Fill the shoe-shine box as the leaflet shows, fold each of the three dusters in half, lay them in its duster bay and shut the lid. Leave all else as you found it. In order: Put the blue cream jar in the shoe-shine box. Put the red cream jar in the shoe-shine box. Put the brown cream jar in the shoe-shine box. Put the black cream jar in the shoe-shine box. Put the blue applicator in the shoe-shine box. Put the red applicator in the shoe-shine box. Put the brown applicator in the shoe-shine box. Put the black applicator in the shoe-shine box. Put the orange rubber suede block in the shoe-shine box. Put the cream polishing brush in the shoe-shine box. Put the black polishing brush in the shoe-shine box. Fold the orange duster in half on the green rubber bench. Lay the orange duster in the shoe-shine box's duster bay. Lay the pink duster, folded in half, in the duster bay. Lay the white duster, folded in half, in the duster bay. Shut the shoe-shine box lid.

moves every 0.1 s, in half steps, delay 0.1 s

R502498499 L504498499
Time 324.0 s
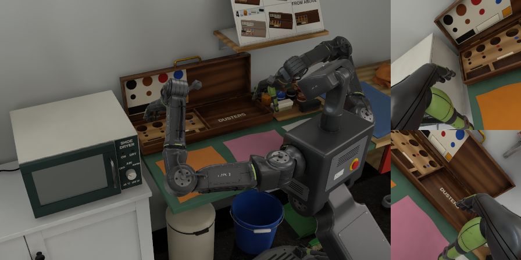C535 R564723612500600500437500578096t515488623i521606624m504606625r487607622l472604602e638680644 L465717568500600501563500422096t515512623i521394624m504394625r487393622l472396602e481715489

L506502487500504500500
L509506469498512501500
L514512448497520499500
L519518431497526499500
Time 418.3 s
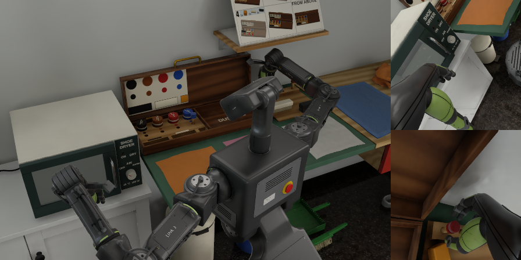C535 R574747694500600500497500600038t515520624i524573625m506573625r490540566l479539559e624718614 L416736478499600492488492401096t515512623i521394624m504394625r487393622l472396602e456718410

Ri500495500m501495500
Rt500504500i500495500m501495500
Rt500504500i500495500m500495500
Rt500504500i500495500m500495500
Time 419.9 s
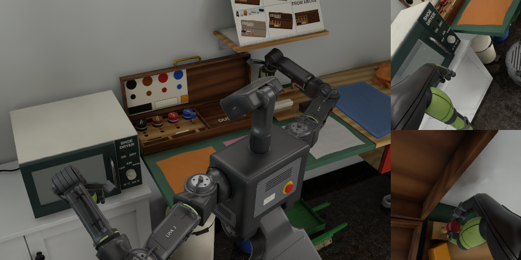C535 R574747694500600500497500600017t515529625i524560626m506561626r490540561l479540555e624718614 L416736478499600492488492401096t515512623i521394624m504394625r487393622l472396602e456718410

Rt501512497i499495498l500501498
R500498500r500500497l500501498
R499494498503500501500i499494498r500501497l500501498
R499488496506500500500t501513496l500501498
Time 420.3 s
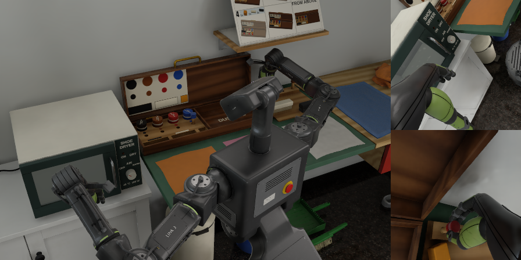C535 R574746694499600501497499600017t515529625i523560625m506561626r491540558l479541552e624718614 L416736478499600492488492401096t515512623i521394624m504394625r487393622l472396602e456718410

R500484494511500500500m500493497
R499484492513498499500r499501499
R500486489513498501500
R502486489513500501500t501514496m499492497r499502499
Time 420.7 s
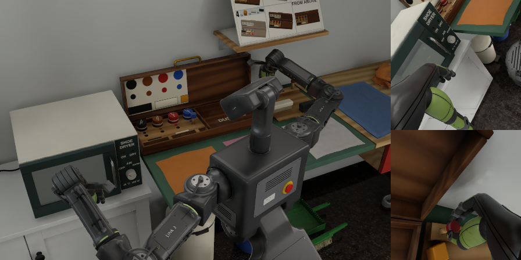C535 R574744693500600508497492600016t515530624i524560625m507561626r490541556l478542551e627718612 L416736478499600492488492401096t515512623i521394624m504394625r487393622l472396602e456718410

R499486487513500501500
R499486487515500501500
R500486489515500501500i499493498
R505482490519498499500
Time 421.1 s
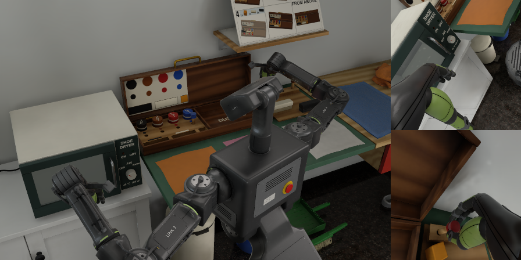C535 R575741691499598519497481598016t515530624i524560625m506561626r490543556l478542551e631719609 L416736478499600492488492401096t515512623i521394624m504394625r487393622l472396602e456718410

R507478491523494500500
R506476476522492500500
R503480452511492502500
R498484428503490501500
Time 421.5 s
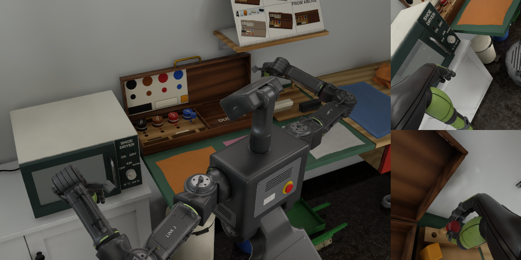C535 R576736687498594534493466594016t515530624i524560625m506561626r490543556l478542551e637719604 L416736478499600492488492401096t515512623i521394624m504394625r487393622l472396602e456718410

R494488412496490500500e531506465
R479492412491488499500 Le502500499
R455496421491486499500
R432496434491486499500
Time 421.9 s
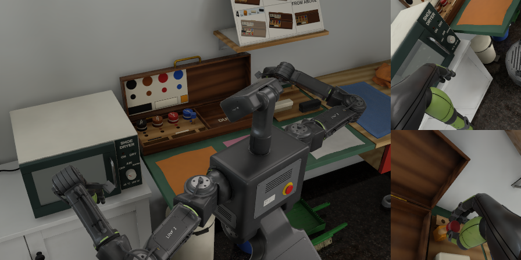C535 R571734666495595531484469594016t515530624i524560625m506561626r490543556l478542551e643719597 L416736478499600492488492401096t515512623i521394624m504394625r487393622l472396602e456718410

R416500442492484497500
R411500446492484497500
R411498446493484498500e451492544
R413498445493484498500e447488546
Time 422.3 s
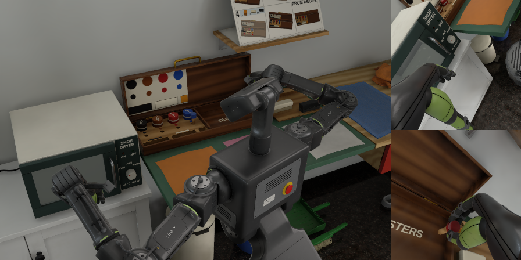C535 R553734654493596526473474593016t515530624i524560625m506561626r490543556l478542551e635718606 L416736478499600492488492401096t515512623i521394624m504394625r487393622l472396602e456718410

R414498447493484498500e442484545
R412498448493484498500
R411498446495484498500t500514496
R413500445495484498500
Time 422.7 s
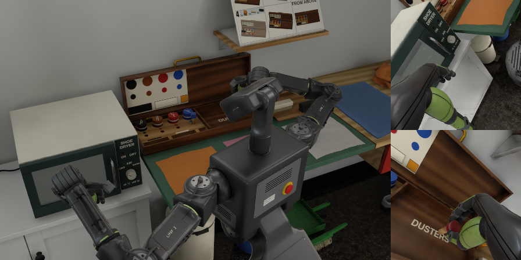C535 R537734643492597521463478590016t515530624i524560625m506561626r490543556l478542551e625716613 L416736478499600492488492401096t515512623i521394624m504394625r487393622l472396602e456718410

R413500445494484500500
R412498448494484500500
R412498450495484498500
R410500455494484496500
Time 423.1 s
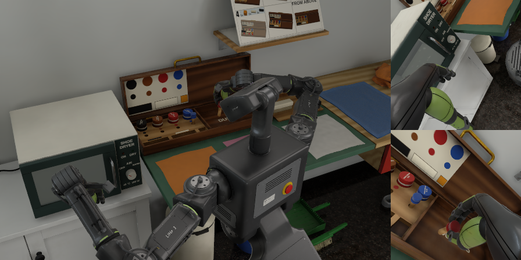C535 R518734632491598516452482586016t515530624i524559625m506561626r490543556l478542551e608713622 L416736478499600492488492401096t515512623i521394624m504394625r487393622l472396602e456718410

R407500463492484497500
R403500470492484495500
R402502473492482495500e405484502
R407504480492484495500
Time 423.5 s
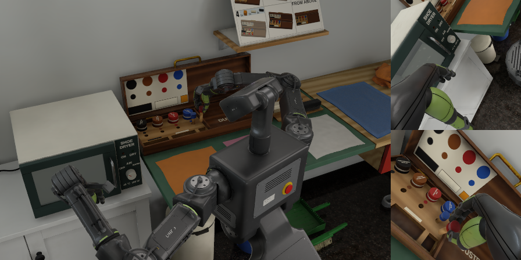C535 R497734623494599510442489580016t515530624i524559625m506561626r490543556l478542551e586711626 L415736478499600492488492401096t515512623i521394624m504394625r487393622l472396602e456718410

R415504491492486495500
R428508508492488495500
R439510521492490495500
R456514525494492496500
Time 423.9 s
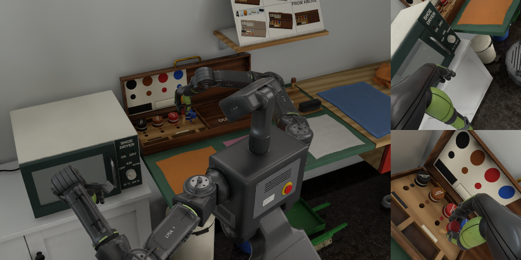C535 R480735622499600503433497574016t515530624i524559625m506561626r490543556l478542551e569709625 L415736478499600492488492401096t515512623i521394624m504394625r487393622l472396602e456718410

R473520519497494499500
R488522509498498501500
R497520503
R501512502
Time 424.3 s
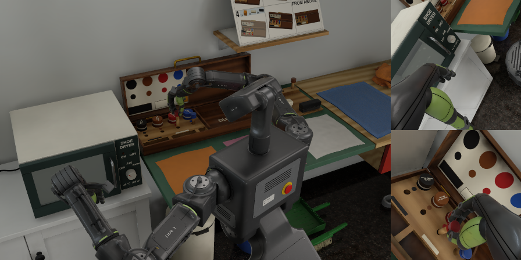C535 R474740625500600500431500572016t515530624i524559625m506561626r490543556l478542551e564711624 L415736478499600492488492401096t515512623i521394624m504394625r487393622l472396602e456718410

hold
hold
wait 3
R504498500
hold
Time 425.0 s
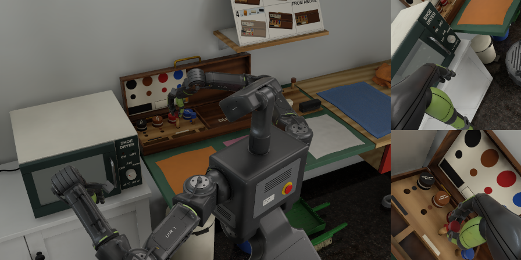C535 R474741625500600500431500572016t515530624i524559625m506561626r490543556l478542551e564712624 L415736478499600492488492401096t515512623i521394624m504394625r487393622l472396602e456718410

R504498500
Rm500491496
hold
hold
R501500502
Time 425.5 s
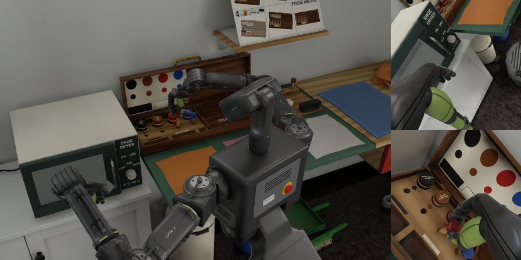C535 R474741625500600500431500572016t515530624i524559625m506561626r490543556l478542551e565712624 L415736478499600492488492401096t515512623i521394624m504394625r487393622l472396602e456718410

R500504504
R501506504
R503508501
R503508501
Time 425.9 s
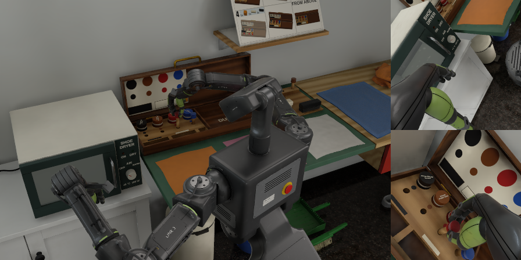C535 R474742626500600500431500572016t515530624i524559625m506561626r490543556l478542551e564712624 L415736478499600492488492401096t515512623i521394624m504394625r487393622l472396602e456718410

R503508501
R503506501
R500506500
R500506500
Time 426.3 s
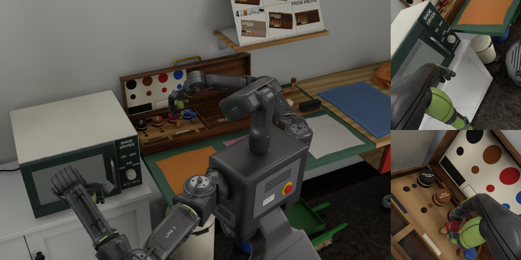C535 R474744626500600500431500572016t515530624i524559625m506561626r490543556l478542551e565713625 L415736478499600492488492401096t515512623i521394624m504394625r487393622l472396602e456718410

R503508501
R503508501
R503506501
R502506499
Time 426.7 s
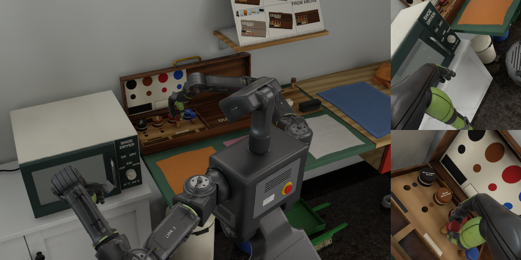C535 R474745626500600500431500572016t515530624i524559625m506561626r490543556l478542551e565714625 L415736478499600492488492401096t515512623i521394624m504394625r487393622l472396602e456718410

R503506501
R503504501
hold
hold
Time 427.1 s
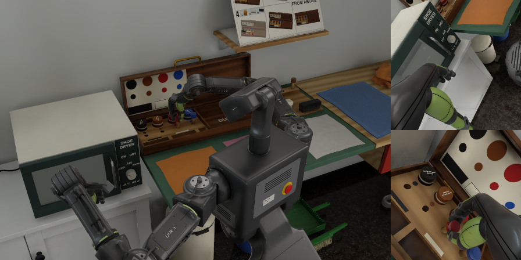C535 R474747626500600500431500572016t515530624i524559625m506561626r490543556l478542551e565715625 L415736478499600492488492401096t515512623i521394624m504394625r487393622l472396602e456718410

hold
Rt500507498i499497499m500495498
Rt500501500i500499500m500499500
Rt500498500i500502500m500502500
Rt500496500i500505500m500505500
Rt500490500i500513500m500512500r500499502l500499501
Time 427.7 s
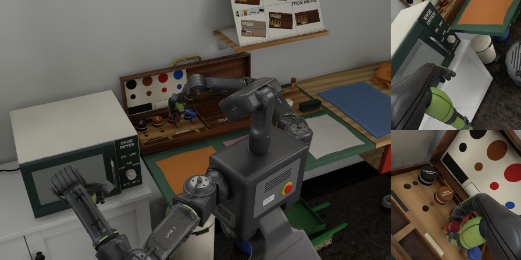C535 R474747626500600500431500572019t514528625i524560626m506562626r490543556l478542551e565715625 L415736478499600492488492401096t515512623i521394624m504394625r487393622l472396602e456718410

Rt500490500i500513500m500512500r501497503l500500503
Rt501495500i500509500m500507500r500498506l500499503
Ri500503500r500499504l501498506
Rt500501500
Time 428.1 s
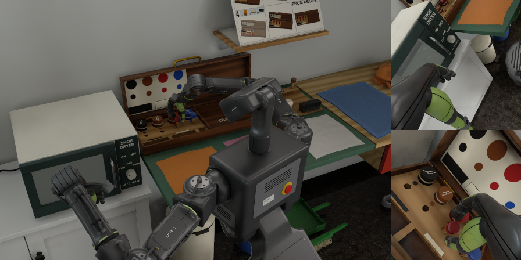C535 R474747626500600500431500572041t515518624i524574626m506574626r490540559l478541554e565715625 L415736478499600492488492401096t515512623i521394624m504394625r487393622l472396602e456718410

Rt500501500r500500502l500500503
Rr500500502l500500502
Rr500500502
Rr500500502
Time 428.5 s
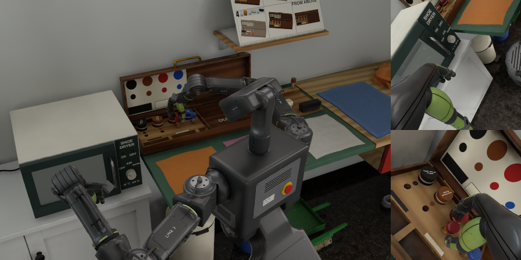C535 R474747626500600500431500572040t515519624i524574626m506574626r490540563l478540558e565715625 L415736478499600492488492401096t515512623i521394624m504394625r487393622l472396602e456718410

Rr500500502
Rr500500502
hold
hold
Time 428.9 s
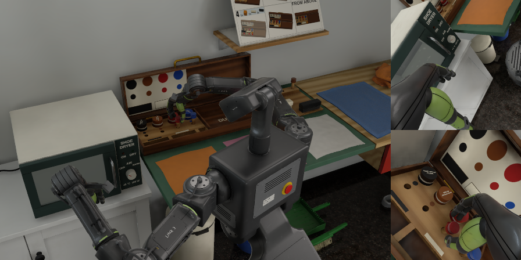C535 R474747626500600500431500572040t515519624i524574626m506574626r490540565l478539559e565715625 L415736478499600492488492401096t515512623i521394624m504394625r487393622l472396602e456718410

R502488499503500501500
R505478502503500503500
R524472506507504506500
R546474515510510509500
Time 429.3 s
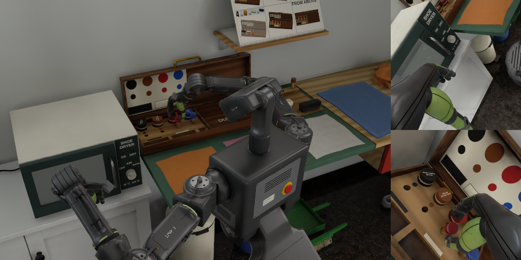C535 R474745626499600501431498572040t515519624i524574626m506574626r490540566l478539559e566714625 L415736478499600492488492401096t515512623i521394624m504394625r487393622l472396602e456718410

R571478522512514510500
R588486529512518510500
R596490532512520510500
R596494534512518508500
